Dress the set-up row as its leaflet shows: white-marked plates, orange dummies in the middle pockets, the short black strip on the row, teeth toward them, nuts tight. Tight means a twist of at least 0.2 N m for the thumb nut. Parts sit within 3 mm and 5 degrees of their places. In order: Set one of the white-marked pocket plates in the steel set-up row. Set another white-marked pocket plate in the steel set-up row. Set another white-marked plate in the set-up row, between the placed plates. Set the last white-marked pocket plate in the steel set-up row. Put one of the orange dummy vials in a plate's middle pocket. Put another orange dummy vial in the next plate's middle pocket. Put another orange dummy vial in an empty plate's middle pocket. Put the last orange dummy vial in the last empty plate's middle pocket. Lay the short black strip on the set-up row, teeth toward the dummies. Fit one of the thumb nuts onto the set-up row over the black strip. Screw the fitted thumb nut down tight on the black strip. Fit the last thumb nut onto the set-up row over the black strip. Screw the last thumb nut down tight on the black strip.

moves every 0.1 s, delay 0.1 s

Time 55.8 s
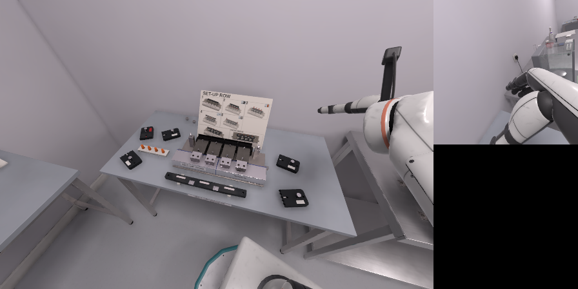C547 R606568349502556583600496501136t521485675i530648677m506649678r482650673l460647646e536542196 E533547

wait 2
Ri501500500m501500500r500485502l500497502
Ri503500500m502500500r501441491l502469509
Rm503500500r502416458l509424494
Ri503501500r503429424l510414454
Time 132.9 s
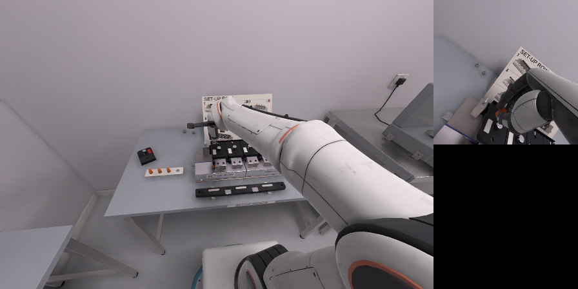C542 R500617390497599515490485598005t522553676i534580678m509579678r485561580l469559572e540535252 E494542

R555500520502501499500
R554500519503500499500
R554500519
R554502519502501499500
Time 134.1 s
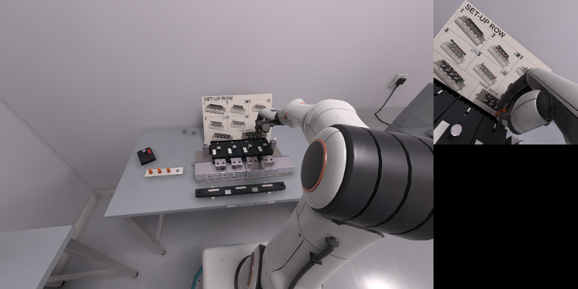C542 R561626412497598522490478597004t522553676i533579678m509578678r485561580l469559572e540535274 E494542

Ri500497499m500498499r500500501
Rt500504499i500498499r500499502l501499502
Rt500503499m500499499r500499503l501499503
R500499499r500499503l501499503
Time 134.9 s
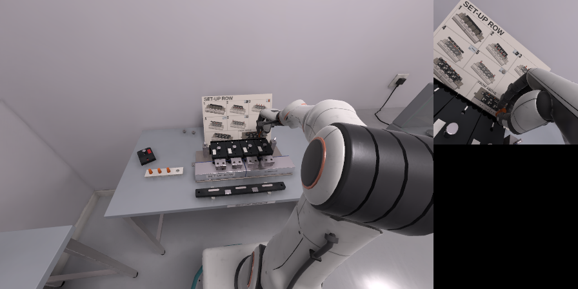C542 R562626413498597522490478597005t522553677i533580678m509579678r486559585l469557577e540535275 E494542

hold
hold
hold
R500501497
R499503495
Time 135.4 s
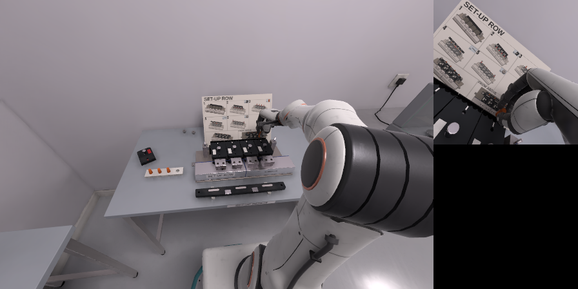C542 R562626412498597522490478597005t522553677i533580678m509579678r486559585l469557577e540535275 E494542

R499504496
R500504499
R500504500
R500504499
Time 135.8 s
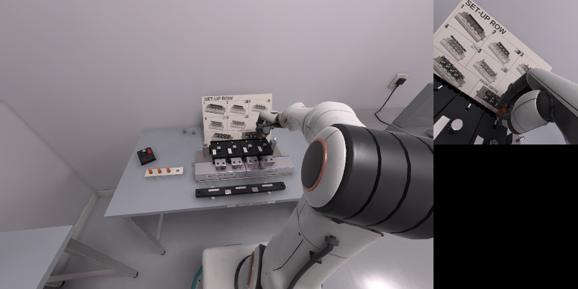C542 R561628412498597522490478597005t522553677i533580678m509579678r486559585l469557577e540535274 E494542

R500502499
R500501499
R501500497
R501500495
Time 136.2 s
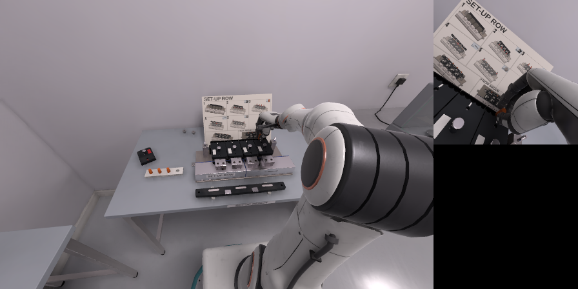C542 R561629411498597522490478597005t522553677i533580678m509579678r486559585l469557577e540535275 E494542

R500499496499500500500
R499499500497500500500
R499501503494500500500
R499502503492500499500
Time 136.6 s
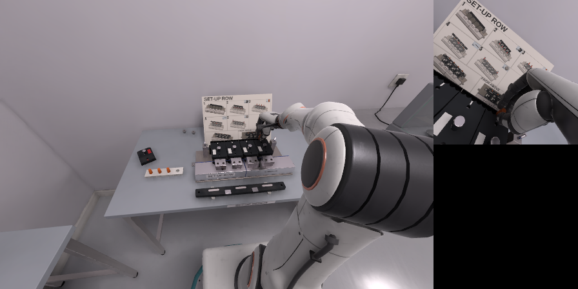C542 R561630411498598519490481598005t522553677i533580678m509579678r486559585l469557577e540535275 E494542

R499504503492500499500t499504499i500497499
R499504503494500499500
R500505502496500500500t500505499r500500499l501500499
R500503500499500500500i499497499m500497499r500501498l501501499
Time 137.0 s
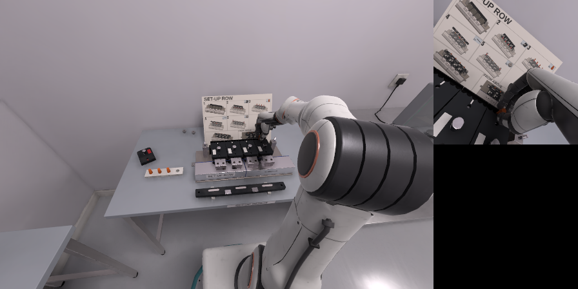C542 R561632412499600509490491599005t521553677i534579678m509579678r486559585l469557577e541536280 E494542

R500501499
Rt500503499m500498500
Ri500498499
Rt501502499r500499501l500499501
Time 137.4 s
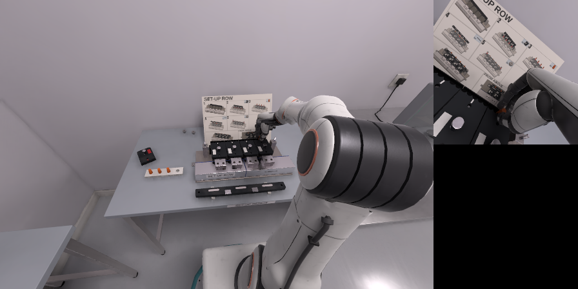C542 R561632412499600508490491599005t521553677i534579678m509579678r486560584l470558576e541536281 E494542

Ri500499499m500499499
Rt500501500i499500500l500500501
Rt499500500i500501500m500501500r500501499l500501499
Rt500499500i500501500m500502500
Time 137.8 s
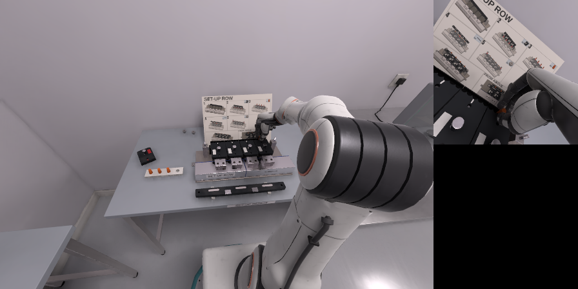C542 R561632412499600509490491599005t521553677i534580678m509579678r486559585l469557577e541536281 E494542

R500498499t500498500i500502500m500502500
Rt500497500i500503500m500503500l501500500
R500498499t500494500i500506500m500507500r500499501l501499502
R500495499t500490500i500511500m500511500r500497504l501498504
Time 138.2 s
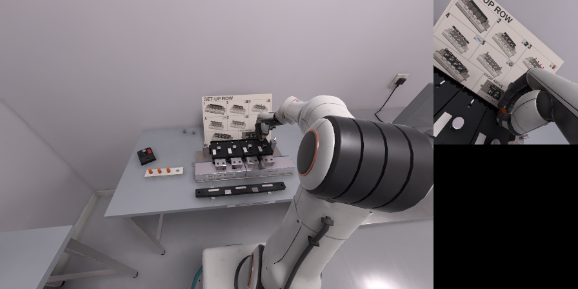C542 R561632412499600509490491599011t521550677i534583678m509582678r486560584l469558576e541536281 E494542

R500490499t501486500i500515500m500514500r500497505l501498505
R500483499t501488500m500512500r500497505l501499506
R499479499m500507500r500500503l501499503
R494482497501500500500r500500503l500500503
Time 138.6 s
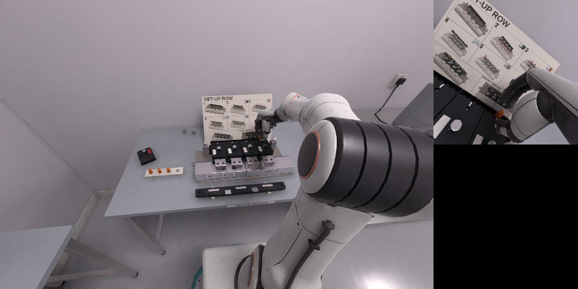C542 R561627412499600509490491599040t521536677i534598678m509598678r486556590l470556582e541536279 E494542

R488489495502500500500r500500503l500500502
R479491491504500500500t500499500r500500503
R470487487506500501500r500501502
R462483483508500501500
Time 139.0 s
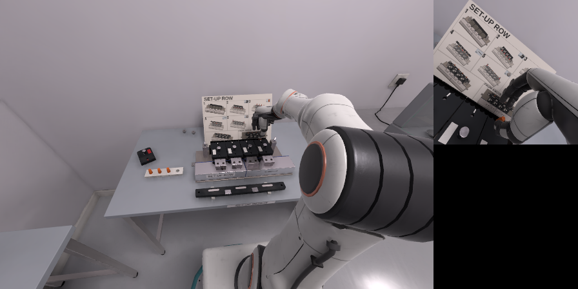C542 R554622409499599513490487599043t521534677i534599678m509599678r486556593l470556584e539535273 E494542

R456480481509500501500
R453481480508499501500
R452483480507499501500
R452486481505499501500
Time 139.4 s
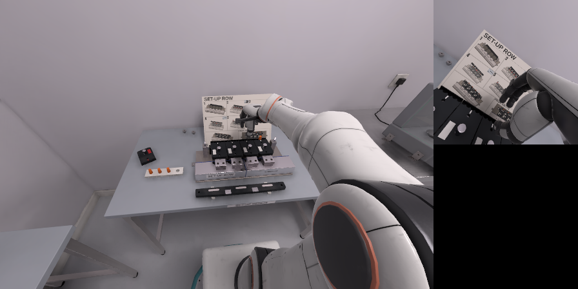C542 R535614402498597526490474596043t521534677i534599678m509599678r486557594l470556585e535535256 E494542

R453489482502499502500
R450493483499499503500
R450497483496499503500
R450499483494499503500
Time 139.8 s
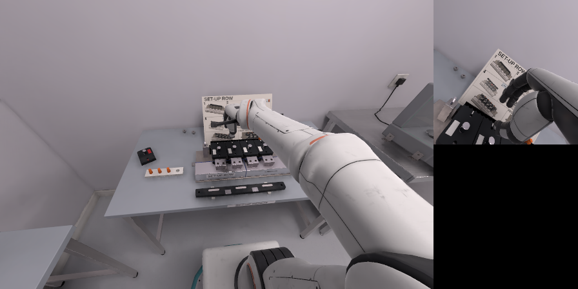C542 R514610394497596529490471595043t521534677i534599678m509599678r486557594l470556585e538536245 E494542

R449500483494499503500
R452505483495500502500
R453511483495500502500
R452516484495499501500
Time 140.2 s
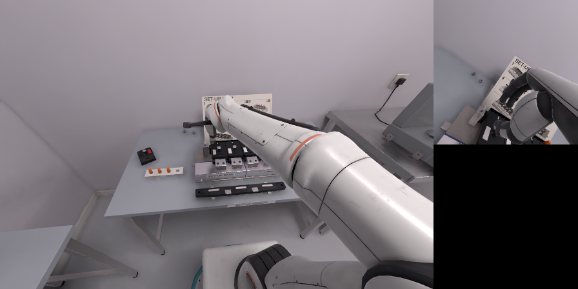C542 R492611387495597522491478597043t521534677i534599678m509599678r486557594l470556585e542536246 E494542

R453521485496499500500
R455524485496499500500
R456526484496500500500
R457526484496500499500
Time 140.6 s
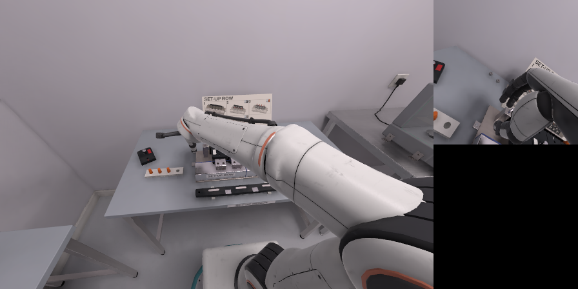C542 R472620380496599516490483598043t521534677i534599678m509599678r486557594l470556585e542535255 E494542

R457526484497499499500
R456526484497499499500
R458524485497499500500
R462522487497499500500
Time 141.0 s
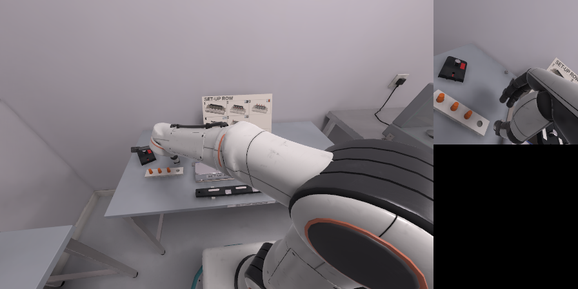C542 R452632372498599512490488599043t521534677i534599678m509599678r486557594l470556585e534534265 E494542

R469518489497500500500
R479512492498500500500
R487507495
R495503497
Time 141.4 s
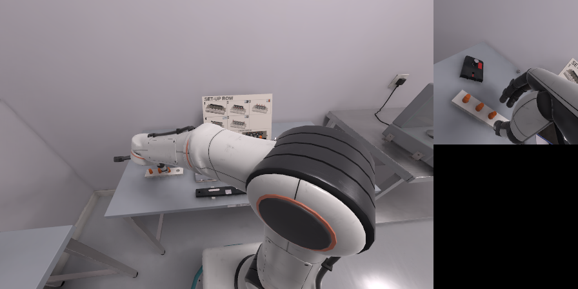C542 R440639368500600509490491599043t521534677i534599678m509599678r486557594l470556585e524536272 E494542

hold
R501499500
hold
R501501500t500503500i500498500m500497500
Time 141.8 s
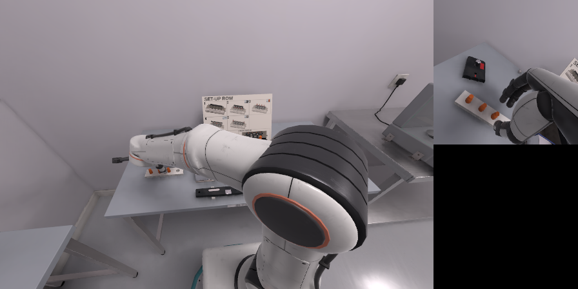C542 R439640368499600509490491599043t521534677i534599678m509599678r486557594l470556585e523536273 E494542

R502509503t500505500i500496500m500495500
R502516506m500495500
R501518505t500504500i500496500m500495500
R501515503t500504500i500496500m500495500
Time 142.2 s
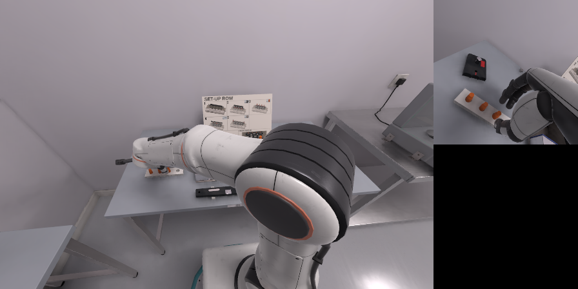C542 R439645369499600509489491599035t522539677i534595678m509594678r486557594l470556585e521536274 E494542

R501512501t500504500i500496500m500495500
R501508500t500504500i500496500m500495500
Rt500504500i500496500m500495500
Rt499504500i500496500m500495500
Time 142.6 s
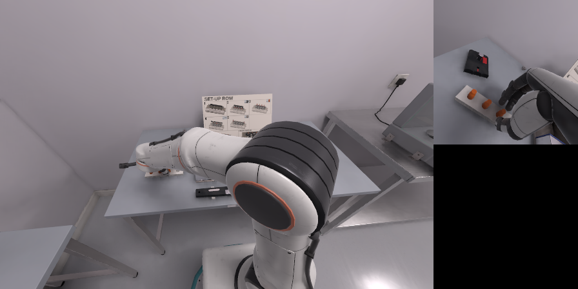C542 R439650370499600509490491599024t522543677i534590678m509588678r486557594l470556585e519537276 E494542

Rt499504500i500496500m500495500
Rt500504500i500496500m500494500
Rt500504500i500496500
Rt500504500i500496500
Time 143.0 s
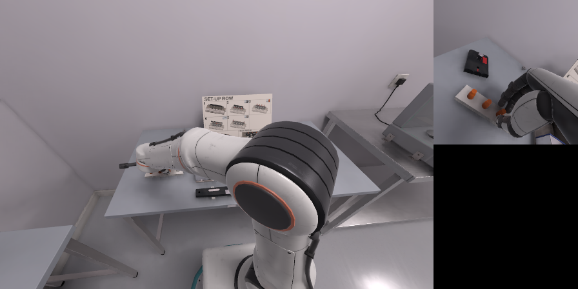C542 R439650370499600509490491599013t521548677i534585678m509581678r486557594l470556585e519537276 E494542

Rt500504500i500496500
Rt500501500i500498500
Rt501508498i499497499m500495498r500500498l500500499
Rt501514495i498494498m500491496r500500496l501500496
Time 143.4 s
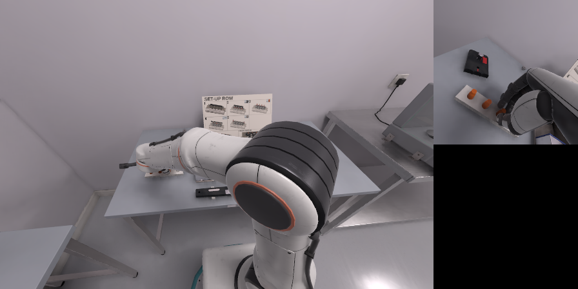C542 R439650370499600509490491599007t522552677i534581678m509580678r486557594l470556584e519537276 E494542

Rt501512496i499495498m500493497r500500496
Rt500510497r500500496l501501496
R501493500t500508497m500495498r500500496l501501496
R501485500t500508498r500500496
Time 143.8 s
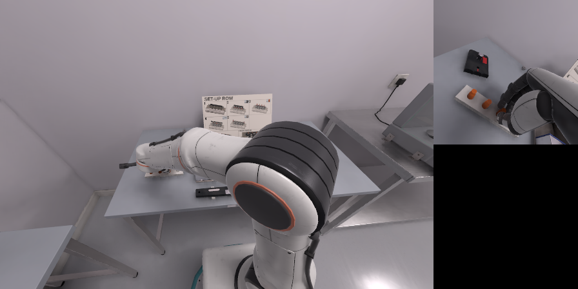C542 R439650370499600509490491599003t522554676i534580677m509577677r486557589l470556580e519537276 E494542

R501474499i499496499r500501496l500501497
R501467499t500507498i499497499m499496499r499501496l500501497
R501468500t499508497r499501496l500501497
R501475500i499496499r499501496l500501497
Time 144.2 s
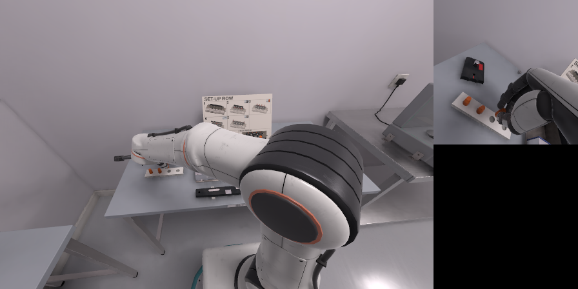C542 R439638370499600509490491599003t522554676i533580677m509577678r486558584l470558576e522536273 E494542

R500487500t499509497i499495499m500495498l500501497
Rt499506498i499497499m500497498r500502498l500501498
Rt499505499m500497499r500502499
Rr500502499
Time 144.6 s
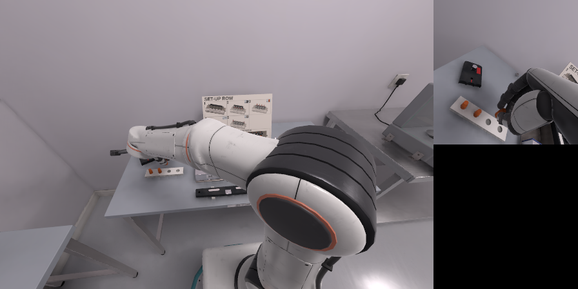C542 R439634370499600509490491599003t522554676i533580678m508577678r486559580l469559572e524536272 E494542

Ri500497499r499502499
hold
R502499500i500498500m500498499r500501500
Rt499505499r500500501l501500501
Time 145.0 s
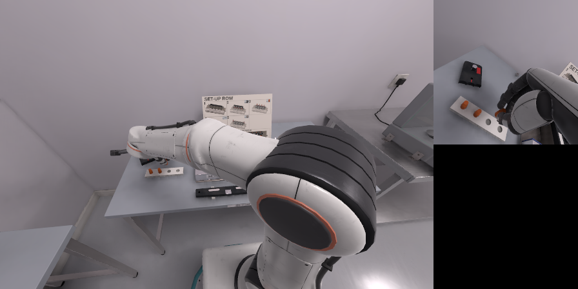C542 R439634370499600509490491599004t522553676i534580677m508577678r485561579l469559572e524536272 E494542

Rt499504499r500500502l501499502
Rt499503499i500499499r500499502
Rt499502499m500499499r500499503l501499503
Rr500499503l501499503
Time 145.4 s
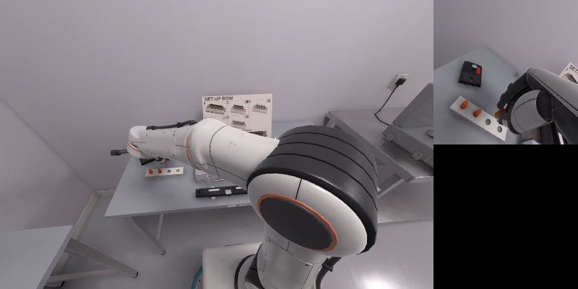C542 R439634370499600509490491599004t522553677i534580678m508577678r486560582l469558574e524536272 E494542

R504497501r500499503
R509495503t499504499m500498499
R517492506t500506499i499498500m500497499r500500499l500500499
R526489509501500500500r500501497l500501498
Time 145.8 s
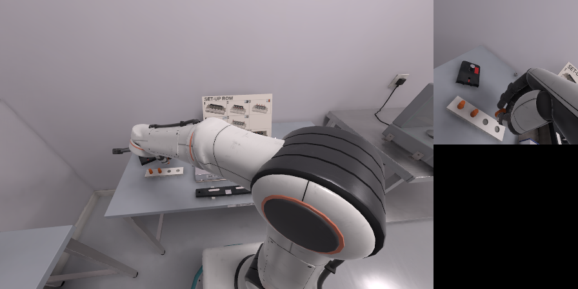C542 R442633371499600509490491599004t521553676i534580677m508577678r486559585l470557577e525535271 E494542

R535485512t500506498i499497499m500496499l500501497
R542482515502500500500r500501497
R545481516502500500500t499505498i500497499
R546480517502500500500t499504499r499500500l501500500
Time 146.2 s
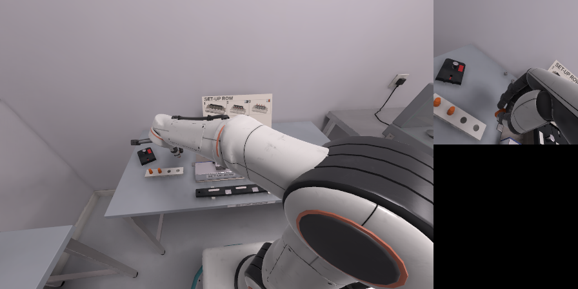C542 R457626377499599511489489599003t522554676i533580677m509577678r486560581l469558574e533534266 E494542

R547482517502500500500m500497499l501500501
R548485518502501500500r500500502
R549489518502501500500i499499500m500498499r500500502l501499502
R549493518503500499500t499504499r500499502
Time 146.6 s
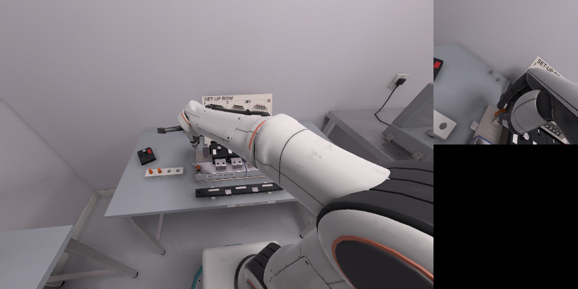C542 R477619385498599513489487599004t521553677i534579678m509577678r486560583l469558575e538534259 E494542

R550496518503500499500t499503499r500499502l501499502
R550498519t499502499m500498499r500499503l500499503
R550499519502501500500i500499500r500499503
R549500518503501499500t500502500m500499500r500499504l501499503
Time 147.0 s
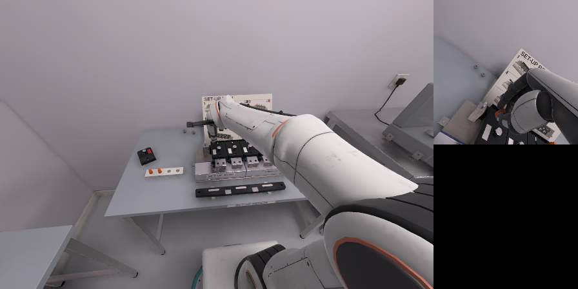C542 R499618394497599516489484598004t521553677i533580678m509577678r486559586l469557578e538535255 E494542

R551501518503501499500t500503500l501500502
R551504518t500503499r500500501
R549507518502500499500m500498499
R548512518503500499500t500502499
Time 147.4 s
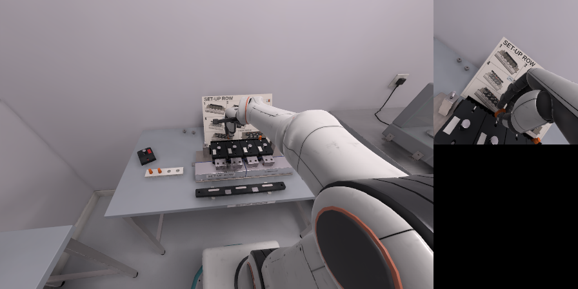C542 R520619402497598518489481598004t521553677i534580678m509577679r486558589l470556580e536534258 E494542

R545513516t500501500r500500501l500500501
R538514513502501499500m500499499
R529512510r500499502l501500502
R519509506
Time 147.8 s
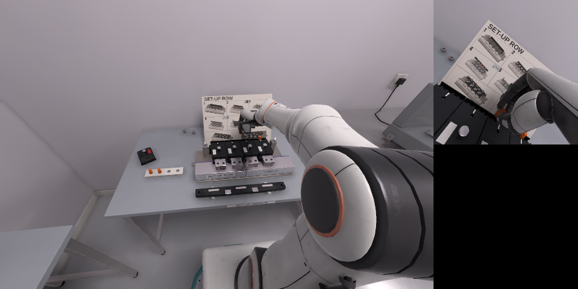C542 R538625409497598521489479597005t521552677i534580678m509577678r486558590l469556581e536534266 E494542

R511504503502500500500
R504501501r500500501
hold
Rr500500501l500499501
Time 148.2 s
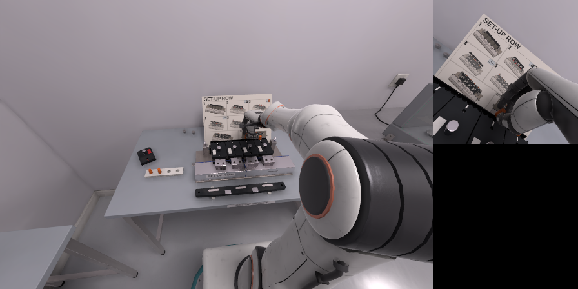C542 R542627410497597523489477597005t521552677i534580678m509577678r486557591l470556582e537535269 E494542

R500499499500500499500
hold
hold
hold
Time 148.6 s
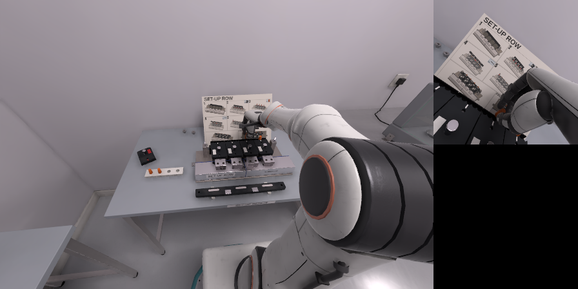C542 R542626410498597523489477597005t521552677i534580678m509577678r486557592l470555583e537535269 E494542

hold
R500500499
R499500499
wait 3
R500502498
R500505498
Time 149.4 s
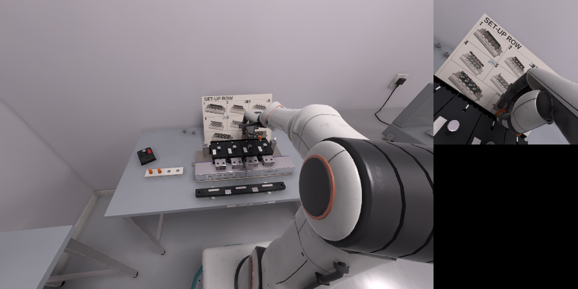C542 R542627410498597523489477597005t521552677i534580678m509577678r486557592l470555583e537535269 E494542

R500505499
R500505499
hold
hold
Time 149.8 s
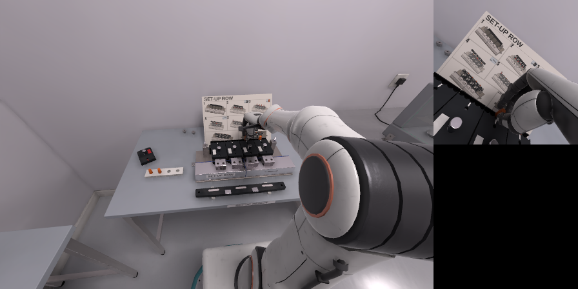C542 R542629410498597522489478597005t521552677i534580678m509577678r486557592l470555583e537535269 E494542

R501499497
R501500495
R500500497498500500500
R500500500496500500500
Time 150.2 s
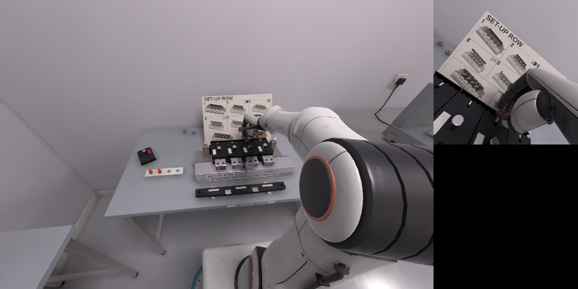C542 R542629409498597522489478597005t521552677i534580678m509577678r486557592l470555583e537535269 E494542

R499501503494500500500
R499502504492500499500
R500503504493500499500
R500504503494500499500
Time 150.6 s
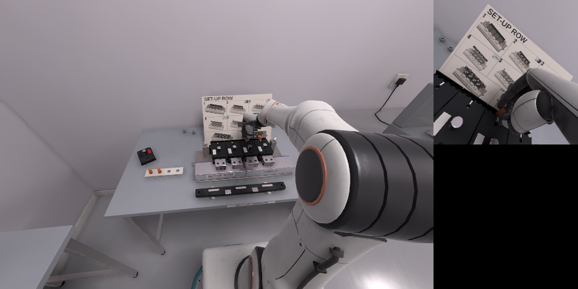C542 R542630410499599513489487599005t521552677i534580678m509577678r486557592l470555583e537535273 E494542

R500504501
R500504500
hold
hold
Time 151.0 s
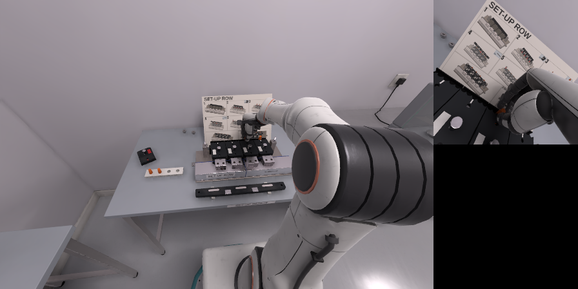C542 R542632410499600509489491599005t521552677i534580678m509577678r486557592l470555583e538535276 E494542

hold
Rt500501500i500500499
R500499499i500500499
Rt500499500i500501500m500501500
Rt500498500i500501501m500502500
Rt500497500i500502501m500503500
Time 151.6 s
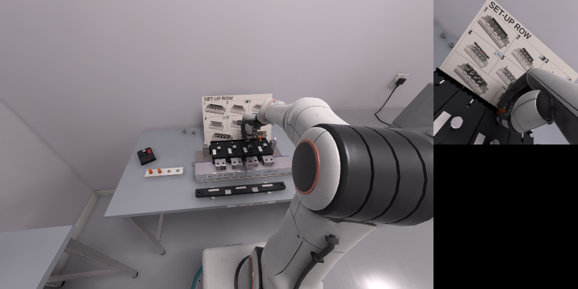C542 R542632410499600509489491599005t521552677i534581678m509577678r486557592l470555583e538535276 E494542

R500498499t500497500i500502500m500503500
R501495499t500495500i500506500m500508500
R501490499t500491500i500510500m500513500r500500501l500500501
R501483499t500486500i500514500m500516500
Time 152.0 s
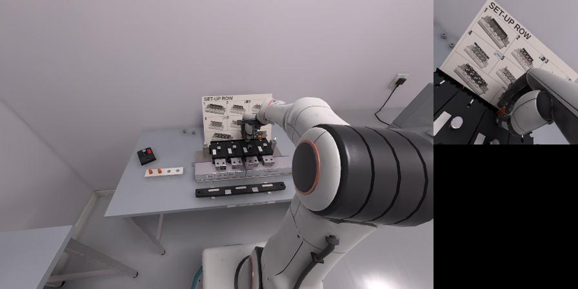C542 R542632410499600509489491599013t521548677i534584678m509581678r486557592l470555583e538535276 E494542

R499478499i500511499m500513500r500500502
R494483497501500500500
R488490495503500501500
R479491491505500501500
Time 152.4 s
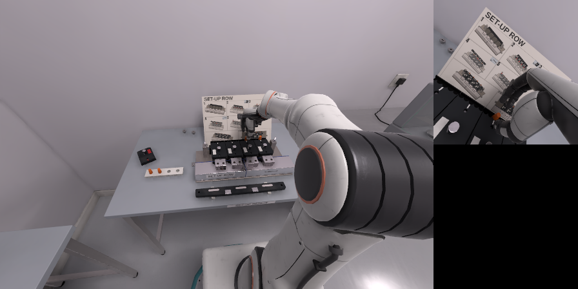C542 R541624410499600509489491599042t521535677i534598678m509598678r486557594l470555584e537535273 E494542

R470488486507500501500
R461486482508500501500
R456487481508500502500
R452489480507500503500
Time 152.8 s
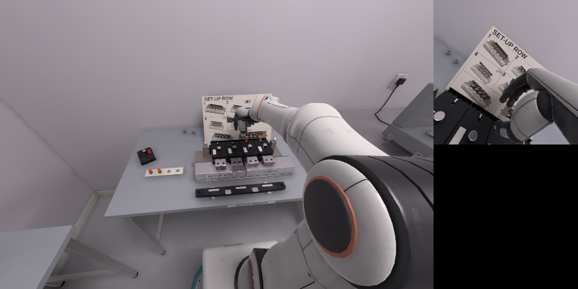C542 R528620405498598519490481598043t521535677i534599678m509599678r486557594l470555584e536534261 E494542

R451492480505500504500
R451495481503499504500
R449498481501499504500
R449500481500499505500
